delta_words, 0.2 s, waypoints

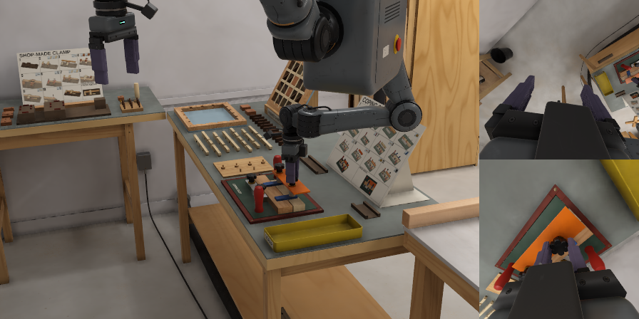R 154 774 1813, 0 100 0, -34 0 -94, 34. L -268 290 1265, 0 100 0, 47 0 88, 94. Base. Camera 883, -1 36 93, 100 2 0

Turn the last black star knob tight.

R up 1 cw 9 close 34 L right 0 B500500500
